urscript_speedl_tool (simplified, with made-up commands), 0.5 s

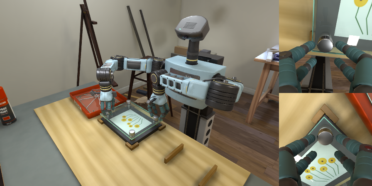R -185 530 795, 0 100 0, 8 0 100, 36, tips 18 -26 131, 19 26 131, -19 26 131, -19 -25 131. L 88 530 747, 0 100 0, -75 0 66, 35, tips 19 26 131, 19 -26 131, -19 -26 131, -19 26 131. Base. Camera 613, -1 47 88, 100 2 0

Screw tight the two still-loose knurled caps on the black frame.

right: speedl(in_tool([0.022, 0.033, 0.001, 0.00, 0.00, -2.19]), a=5)
right: rq_move(173)
right: set_thumb([0.000, 0.000, 0.000])
right: set_index([0.000, 0.000, 0.000])
right: set_middle([0.000, 0.000, 0.000])
right: set_ring([0.000, 0.000, 0.000])
left: speedl(in_tool([0.020, 0.033, 0.002, -0.01, -0.01, -2.19]), a=5)
left: rq_move(174)
left: set_thumb([0.000, 0.000, 0.000])
left: set_index([0.000, 0.000, 0.000])
left: set_middle([0.000, 0.000, 0.000])
left: set_ring([0.000, 0.000, 0.000])
set_base([0.000, 0.000, 0.000])
